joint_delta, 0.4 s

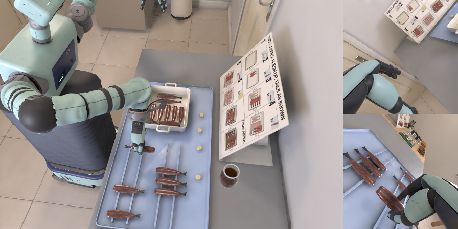R joints 133 63 -116 104 -130 122 -78, 539 -280 75, 1 -5 -100, 7 -100 5, 12, tips 13 22 104, 13 56 105, 5 36 58. L joints 91 112 -38 126 131 -97 75, 435 323 224, 0 0 -100, -100 0 0, 81, tips 13 10 103, 18 -89 104, 3 -90 105. Torso joints 139. Base. Camera 725 -654 827, -12 58 -81, 98 20 0

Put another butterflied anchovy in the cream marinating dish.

R495313522361538544501488t500502500i500497499m500500500 L500502500500501502499500 B500500500
